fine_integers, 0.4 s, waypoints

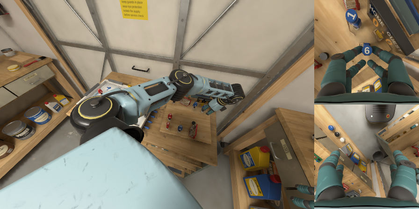R 358 -203 289, 0 0 -100, 0 100 0, 112, tips 19 -66 131, 19 66 131, -19 66 131, -19 -66 131. L 606 200 49, 1 31 -95, 100 0 1, 13, tips 19 15 131, 19 -14 131, -19 -9 131, -19 9 131. Base. Head 53 50. Camera 100 61 602, 38 52 -77, 80 -60 0
35796,-20280,28915,9,-31406,-34,11170,1857,-6584,13116,1857,6568,13122,-1857,6568,13122,-1857,-6568,13122,60639,20017,4883,-20558,-20540,-3333,1349,1877,1534,13110,1857,-1434,13146,-1857,-889,13118,-1857,925,13112,0,0,0,9323,8717

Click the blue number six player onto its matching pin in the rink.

35776,-20272,28924,8,-31416,-26,11170,1857,-6583,13116,1857,6567,13122,-1857,6567,13122,-1857,-6567,13122,60647,20019,4873,-20559,-20541,-3333,0,1877,1034,13110,1857,-835,13046,-1857,-374,13083,-1857,410,13073,10,-5,-5,9294,8724
